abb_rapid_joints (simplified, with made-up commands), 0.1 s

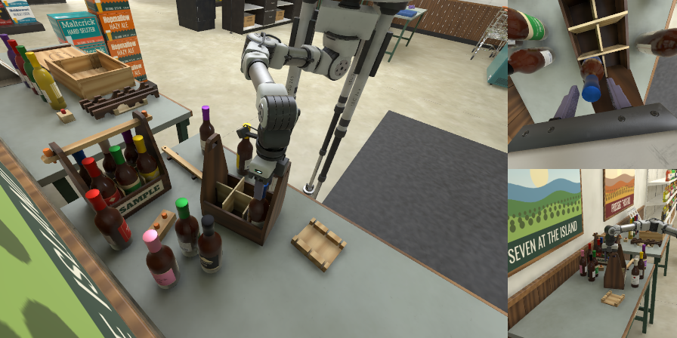R joints 50 101 -94 77 -79 89 128, 833 -122 219, 0 -1 -100, -98 21 0, 52. Torso joints 673. Base. Camera 1233 -78 667, -71 -13 -69, -26 96 9
MoveAbsJ [50.0,101.3,-93.9,76.7,-78.7,89.0,128.1], v10, fine, tool0;
g_MoveTo 51.6;
Set_torso [673.3];
Set_base [0.0,0.0,0.0];

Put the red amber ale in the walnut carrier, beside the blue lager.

MoveAbsJ [49.9,102.6,-93.0,76.2,-77.7,90.3,127.9], v60, fine, tool0;
Set_base [0.0,-0.1,0.0];
